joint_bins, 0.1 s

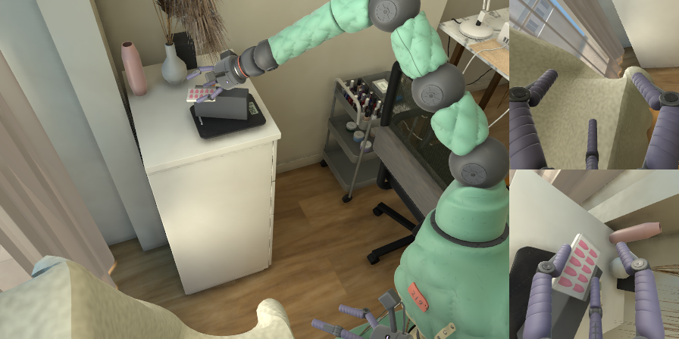R joints 54 32 -12 95 -75 -14 141, 518 -759 157, 72 -43 -54, 47 -28 84, 69. L joints -1 -9 50 114 117 36 1, 478 3 150, 58 -71 -40, -81 -55 -18, 102. Torso joints 263. Camera 681 207 896, -21 -62 -75, -94 34 -1

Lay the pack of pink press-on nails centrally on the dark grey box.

132 126 129 131 143 127 115 162 128 128 128 128 128 128 128 255 128
